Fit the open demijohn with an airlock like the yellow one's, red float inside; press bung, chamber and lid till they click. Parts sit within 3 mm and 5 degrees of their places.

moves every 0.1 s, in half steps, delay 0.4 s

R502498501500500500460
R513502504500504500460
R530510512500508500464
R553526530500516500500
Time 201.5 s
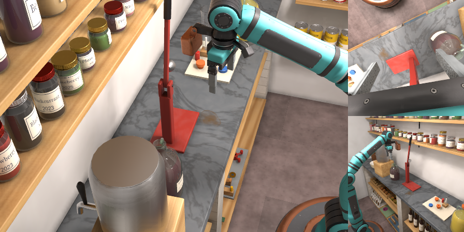C544 R529721512500600500450500413110

R574544551500524500500
R582558572500528500500
R582568591500530500500
R573570605502528501500
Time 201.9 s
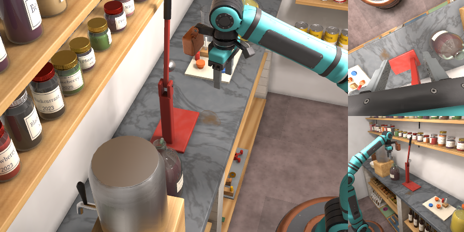C544 R534723514500600500446500416064

R562570616502526501500
R551566623502522501500
R543564629502520501500
R537560634502518501500
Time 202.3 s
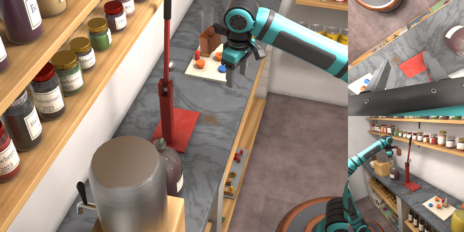C544 R544733526500600499435500424064

R532558636502518501500
R530558636503516499500
R531558634503518499500
R531554619503516499500
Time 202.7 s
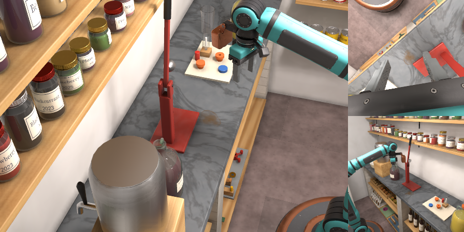C544 R551743545500600499426499432064

R530546596503516499500
R525532565
R516518535502506501500
hold
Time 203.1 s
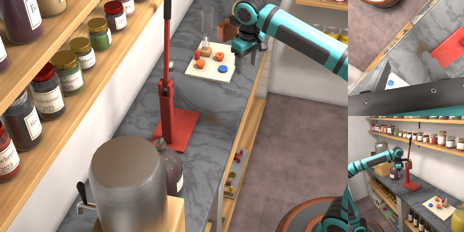C544 R556752566500600499420499440064

hold
R502498501
hold
hold
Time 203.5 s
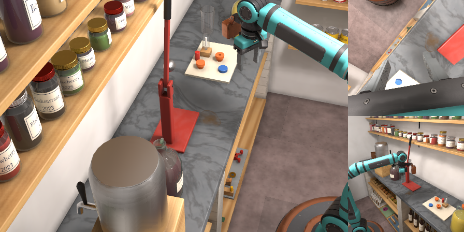C544 R559757574500600500418500443064

hold
hold
R503496499
hold
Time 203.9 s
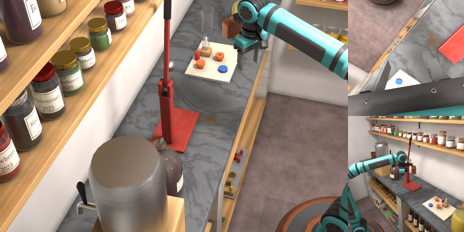C544 R559757574500600500417500443064

hold
hold
B501500500
B509503500
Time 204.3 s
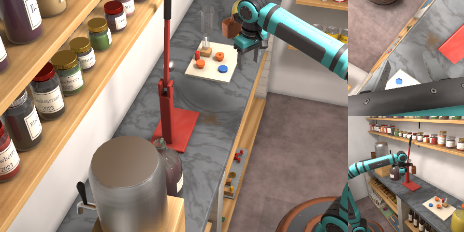C544 R559756574500600500418500443064

R501498498 B523507500
B537511500
B548514500
B554515500
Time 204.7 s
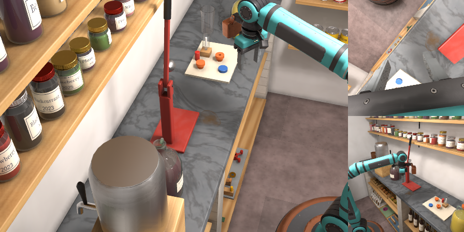C544 R558756574499600500418500443064

B556516500
B552515500
B544513499
B531509500
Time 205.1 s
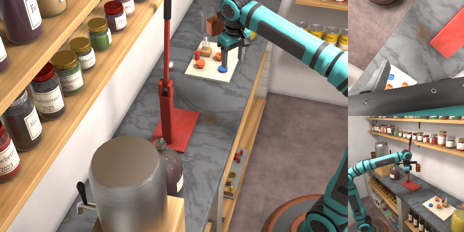C544 R539756579500600500418500443064

B516504500
hold
hold
hold
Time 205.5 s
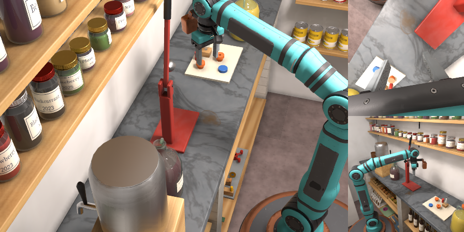C544 R519756584500600500418500443064

hold
hold
hold
R508510520500504500500
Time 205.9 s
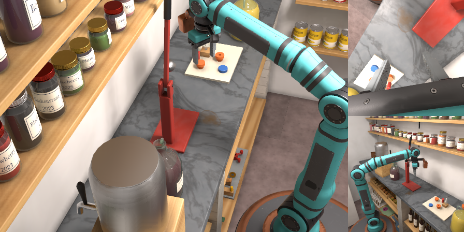C544 R519756584500600500417500444064

R514522542500508500500
R524540575500512500500
R532550598501516498500
R536556617501518498500
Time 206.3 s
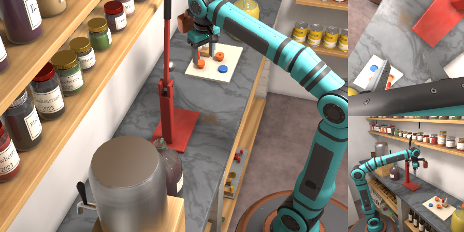C544 R519757585500600500417500444064

R540558624501520498500
R540560626502520501500
R541560627502520501500
R541562627502520501500
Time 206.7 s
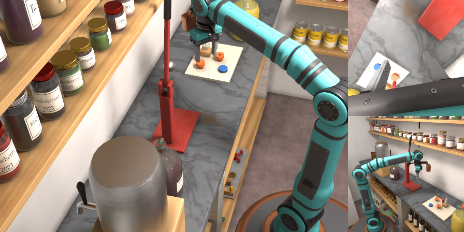C544 R524765600500600500413500451064

R540564626503520499500
R540566626503520499500
R540566626501520498500
R540564626500520500500
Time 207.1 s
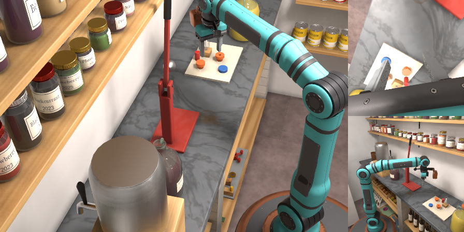C544 R529773618500600500408500460064

R540564626502520501500
R538564623502520501500
R537564615503520499500
R528564591
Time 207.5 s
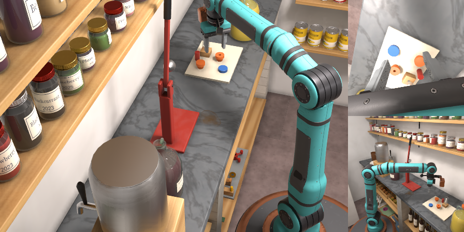C544 R535784638500600499405500470064

R520558563503510499500
R512540533
hold
hold
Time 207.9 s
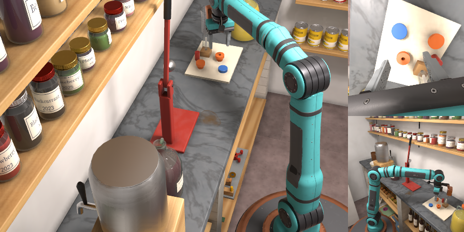C544 R540795658500600500402500481064

R500500500
R501498498500500500500
hold
R501500498
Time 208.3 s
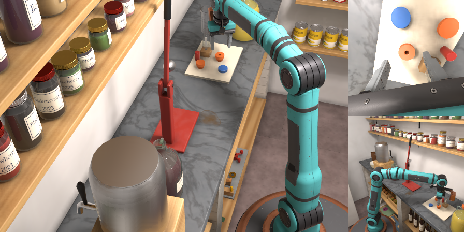C544 R541799661500600500402500482064

R498512499
R498528499
R496544499
R498554499
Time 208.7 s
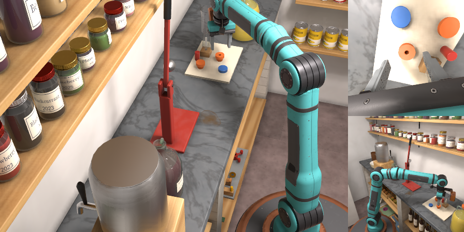C544 R541799661500600500402500482064

R499552497499502502500
R501542498
R501526496
R501512498500500500500
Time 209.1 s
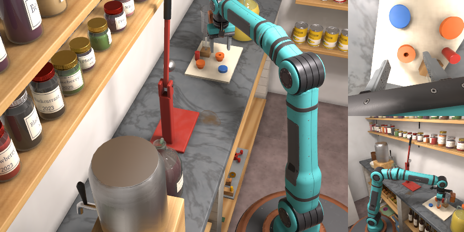C544 R541806661500600500402500482064

hold
R501498498500500500460
R501496498500500500460
R501496496500500500460
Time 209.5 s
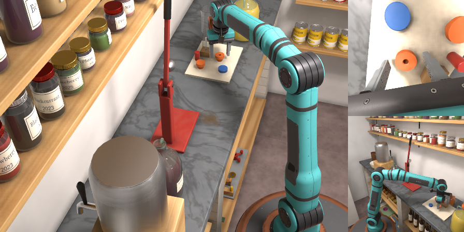C544 R541811661500600500401500483064

R501496496500500500460
R501498498500500500490
R501498498500500500490
R501498498500500500490
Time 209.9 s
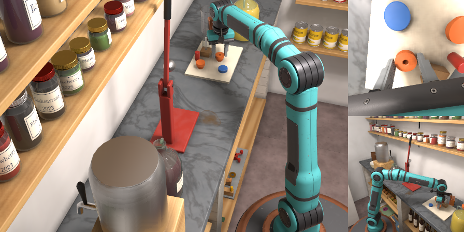C544 R541811661500600500401500483039

hold
hold
hold
hold
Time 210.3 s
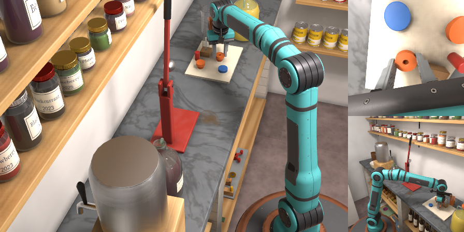C544 R541811661500600499401500483039

R499476489
R498456479500504500500
R494436446502508501500
R488430412502514501500
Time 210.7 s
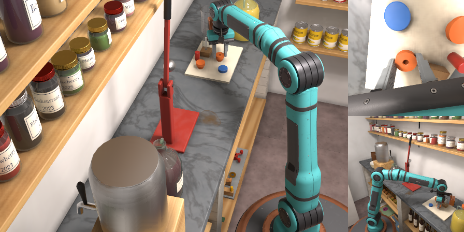C544 R541811661500600499401500483039

R485432382500518500500
R483436364500518500500
R482444358498518499500
R482446353500516500500
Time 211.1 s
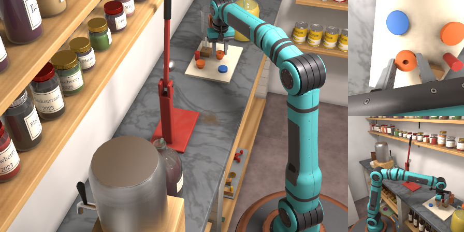C544 R540804655500600500401500486039

R482450352498514499500
R483452350500514500500
R483454350500512500500
R484454348498512499500
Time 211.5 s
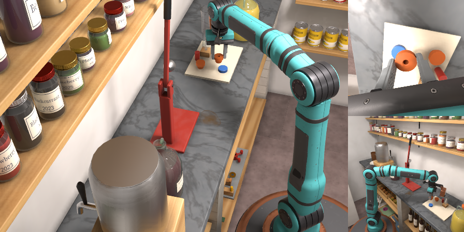C544 R537794631500600500400500497039

R484454348497512501500
R485454348497512501500
R485454348499512502500
R485454348500514500500
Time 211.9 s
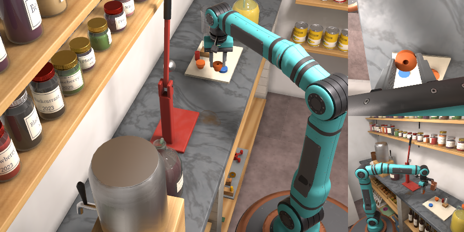C544 R534788611500600501400500503039

R485454350498516499500
R485454350498518499500
R483454350497518501500
R480452351497520501500
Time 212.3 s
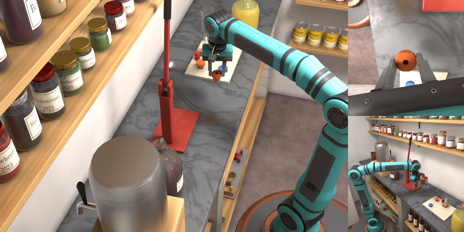C544 R532781588500600501400500510039

R476452352497520501500
R472452352497522501500
R467452353497522501500
R460452355497522501500
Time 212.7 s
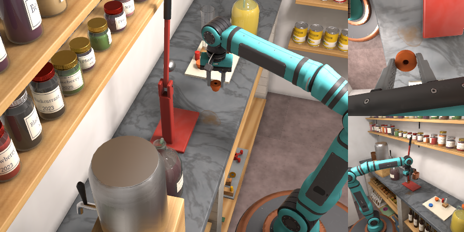C544 R529774562500600500402500521039

R453452357498520499500
R446454359498518499500
R439454361498516499500
R432454365497514501500
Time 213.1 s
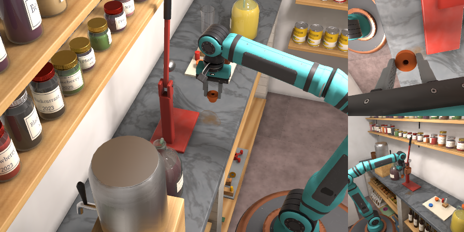C544 R523766540500600501405500532039

R424454371
R414456374
R406456382497498501500
R397458387497492501500
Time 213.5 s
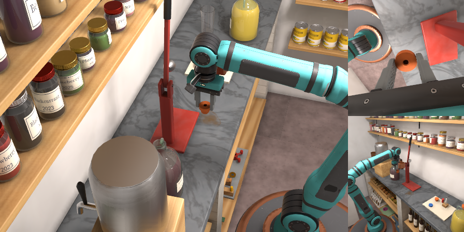C544 R515760522500600501408500540039

R390460398498484499500
R387462407498478499500
R396470425498476499500
R415478445497478501500
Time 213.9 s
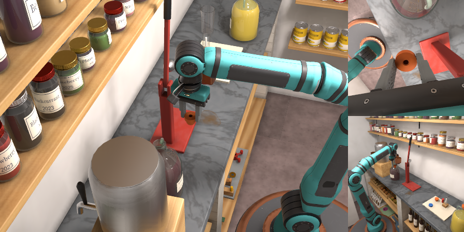C544 R500753501500600500408500540039

R445486468499484502500
R471492485
hold
hold
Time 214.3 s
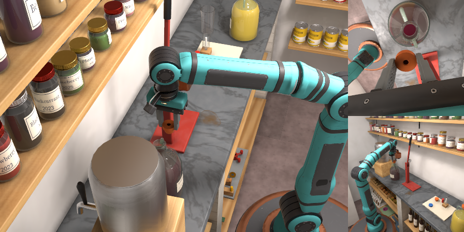C544 R485749491501600500405501530039

hold
hold
hold
hold
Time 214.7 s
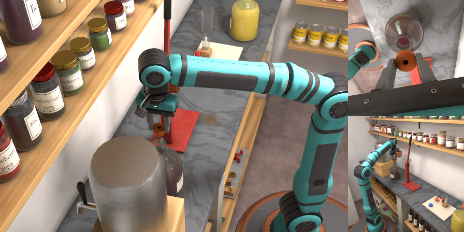C544 R481748489500600500403500526039

R504498501
R505498504
hold
hold
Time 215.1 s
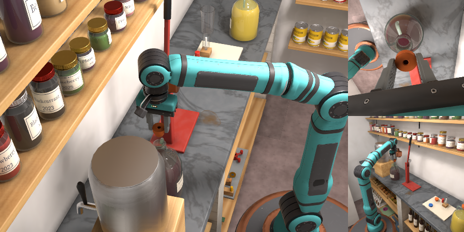C544 R481748489500600500403500526039

hold
hold
R502506488
R500516475
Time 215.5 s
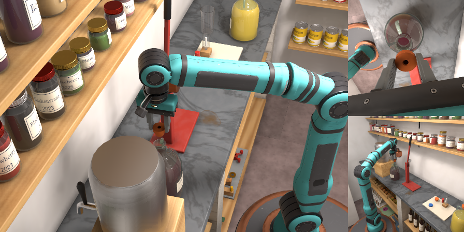C544 R482748489500600500403500526039

R498528472
R501534477
R502534488
R504532495
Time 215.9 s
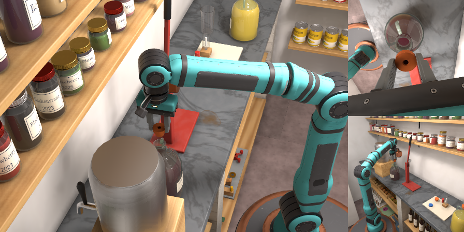C544 R481749488500600500403500526039

R503530499
R502528501
R502526501
R502526501
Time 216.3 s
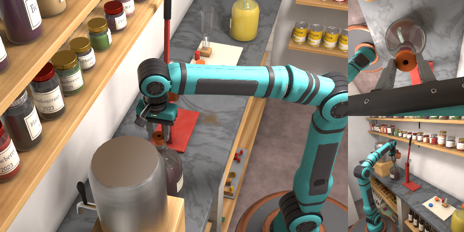C544 R481755485500600500403500526039

R502524501
R500522500
R500522500
R500520500
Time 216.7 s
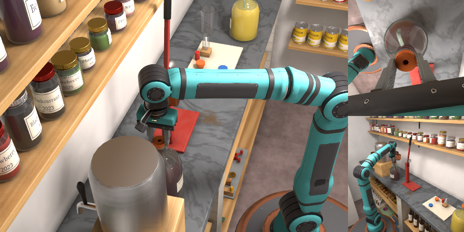C544 R481760485500600500403500526039

R502512501
R502506501
hold
hold
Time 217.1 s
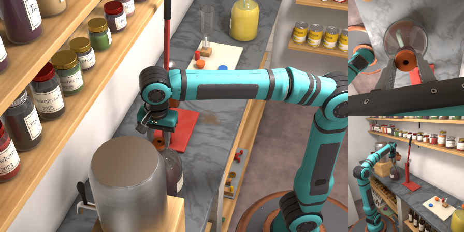C544 R481760485499600500403499526039

hold
R504502499
R504500499
R504496499
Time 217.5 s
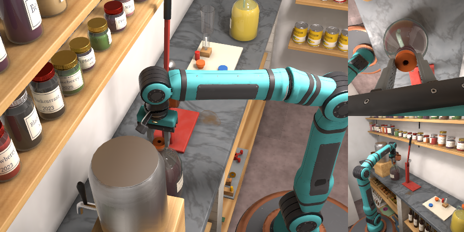C544 R481760485500600500403500526039

R504492499
hold
hold
hold
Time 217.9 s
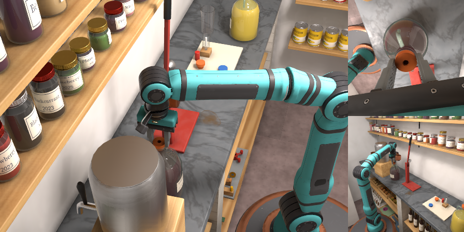C544 R481760485500600500403500526039

R504496501500500500500
hold
hold
hold
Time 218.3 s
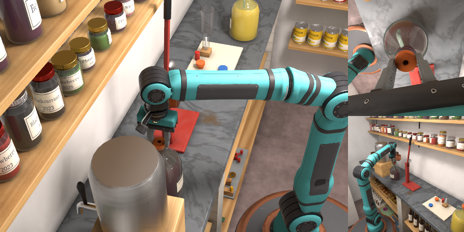C544 R481760485500600500403500526039

hold
hold
hold
hold
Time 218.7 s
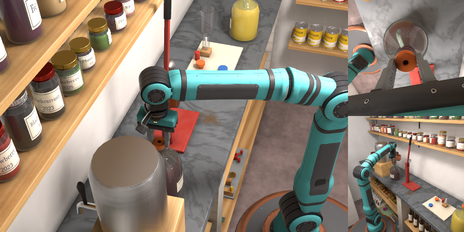C544 R481760485499600500403499526039

R504498501500500500525
hold
hold
R502498501
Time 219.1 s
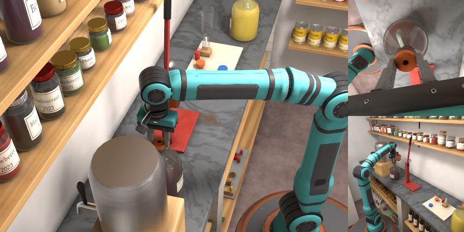C544 R481760485499600500403500526039

hold
hold
R508480502500500500494
R517462507498502499500
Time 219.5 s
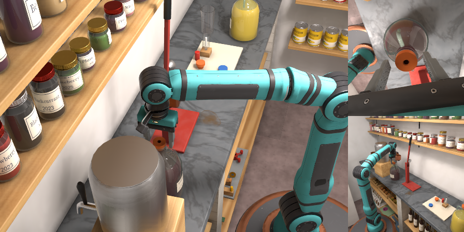C544 R481760485500600500403500526064

R543456524498508499500
R570462545500514500500
R596474568500516500500
R609484585500516500500
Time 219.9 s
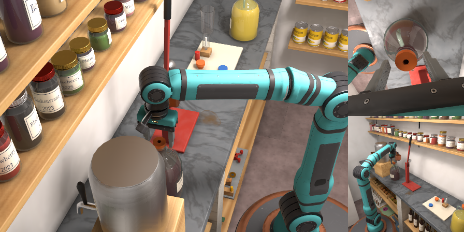C544 R482758485500600500403500526058

R613496599500514500500
R610502609500512500500
R604506615
R598510621
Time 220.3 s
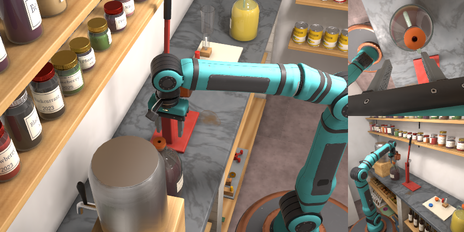C544 R494754494500600499406500533058

R589514627503500499500
R582516631503496499500
R572520636503494499500
R564520640503492499500
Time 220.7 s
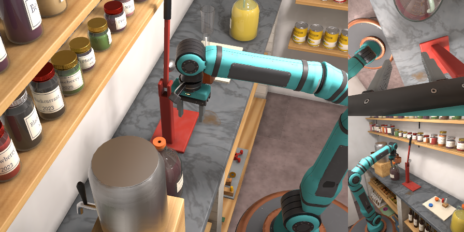C544 R510755511500600498407500538058

R555522644503490499500
R547522647503488499500
R539524649504488499500
R531524653504488499500
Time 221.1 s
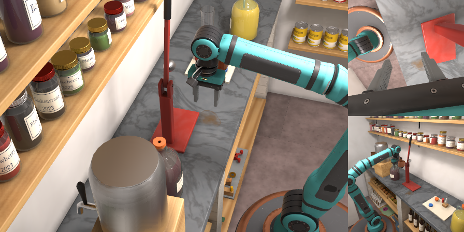C544 R522758535500600498406500535058

R524526655503490499500
R518524655503490499500
R511524655
R507522656502494501500
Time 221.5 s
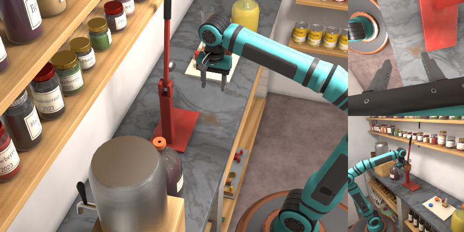C544 R528762557500600499404500529058

R503524656
R501524656
R498522657
R498522657503502499500
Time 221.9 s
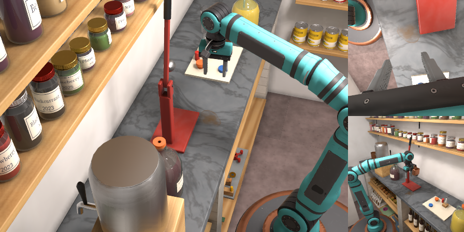C544 R529766581500600499403500525058

R498520657
R496520656503504499500
R496520656
R495520654502504501500
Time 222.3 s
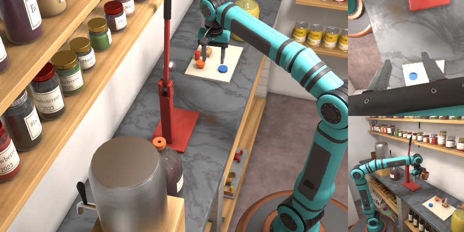C544 R529769602500600498403500525058

R497520654
R497520654
R497522652
R496526652
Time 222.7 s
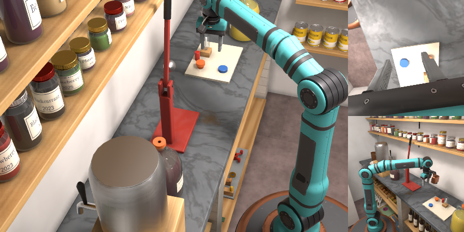C544 R528772629500600499404500527058

R497530648
R495534641503498499500
R496538616
R498540585502496501500
